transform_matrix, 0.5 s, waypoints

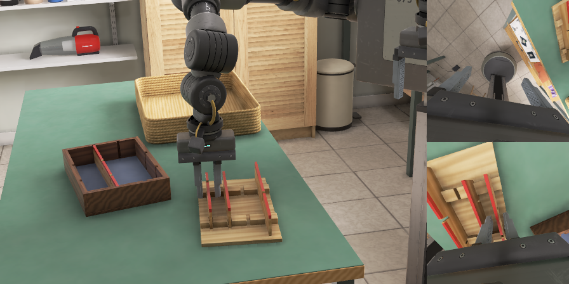R 591 -246 890, 0 0 -100, 67 -74 0, 24. L 372 107 1087, 0 0 -100, 0 -100 0, 110. Base. Camera 1557 595 1511, -71 -60 -37, -63 77 -4
right matrix: 0.742 0.671 0.002 0.591 0.671 -0.742 0.005 -0.246 0.004 -0.002 -1.000 0.890; gripper: 0.024
left matrix: 1.000 0.001 0.000 0.372 0.001 -1.000 -0.001 0.107 0.000 0.001 -1.000 1.087; gripper: 0.110
base: 0.000 0.000 0.000

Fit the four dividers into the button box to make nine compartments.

right matrix: 0.742 0.670 0.004 0.591 0.670 -0.742 0.005 -0.246 0.006 -0.001 -1.000 0.885; gripper: 0.000
left matrix: 1.000 0.001 0.000 0.372 0.001 -1.000 0.000 0.106 0.000 0.000 -1.000 1.087
